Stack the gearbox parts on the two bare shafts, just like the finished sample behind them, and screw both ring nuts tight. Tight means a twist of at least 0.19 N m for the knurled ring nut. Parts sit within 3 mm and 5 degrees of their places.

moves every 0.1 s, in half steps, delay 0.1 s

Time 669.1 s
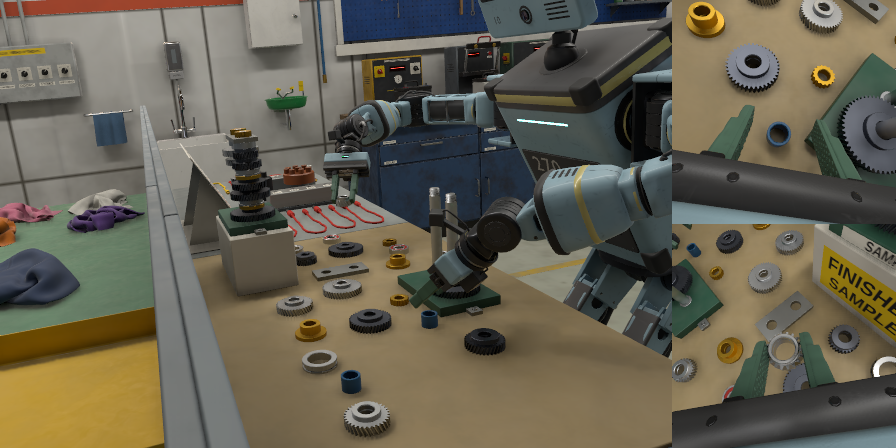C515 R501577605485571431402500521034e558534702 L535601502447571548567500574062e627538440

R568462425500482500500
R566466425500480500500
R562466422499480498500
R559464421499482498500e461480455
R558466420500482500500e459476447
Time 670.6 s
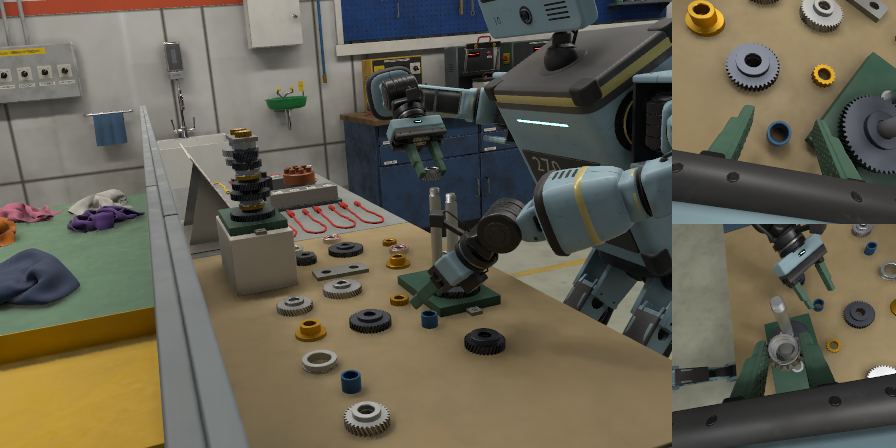C515 R546554545519571432404500473034e534520659 L535601502448571548567500574062e627538440

hold
hold
hold
hold
R502510495 L500500500500500500484
R501518490
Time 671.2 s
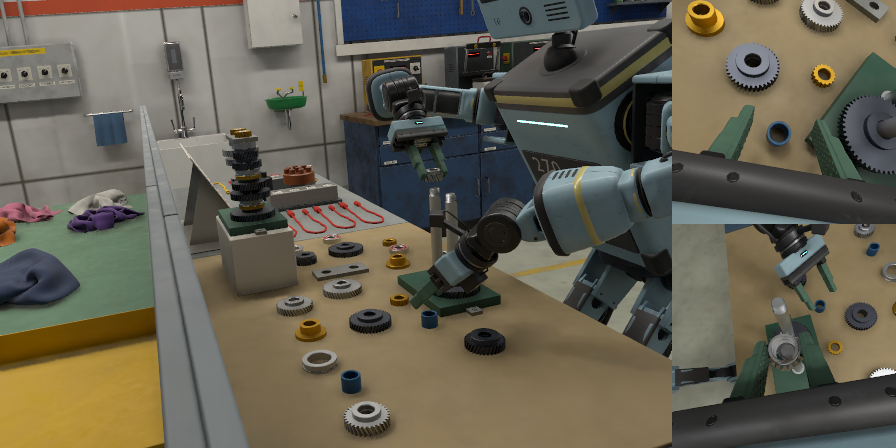C515 R546554545519571432404500473034e534520658 L535601502448571548567500574062e627538440

R501520493
R499516498
R500516500
R500520500
R500526500
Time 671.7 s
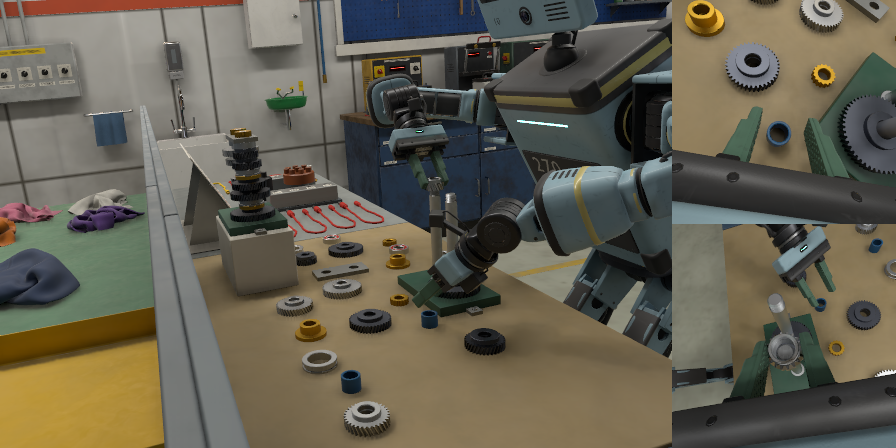C515 R546559543519571432404500473034e533522657 L535601502448571548567500574046e627538440

R500536500
R500558500
R500578500497500499500e497536499
R500586500e498538497
R500586500e498542497 L500502500
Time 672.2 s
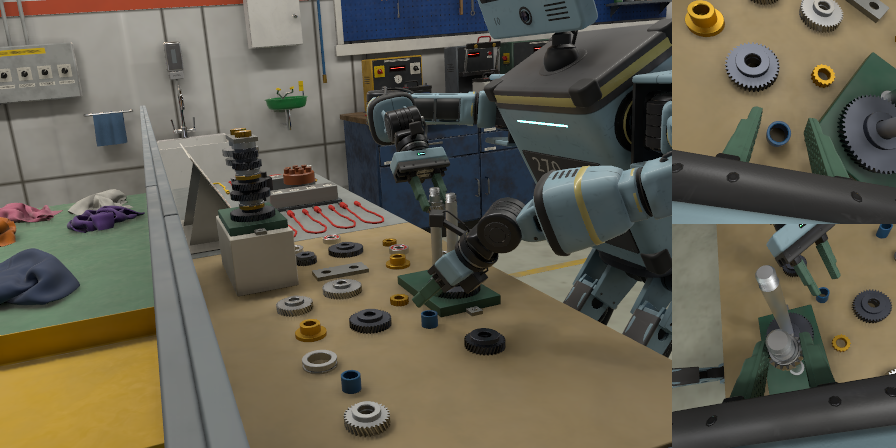C515 R546573543519571432404500473034e532529657 L535601502448571548567500574046e627538440

R500588500e499544494 L500508500
R500586500e500544491 L500518500
R500588500e501544493 L500530500
R500584500 L502538499
R500558500 L500534500
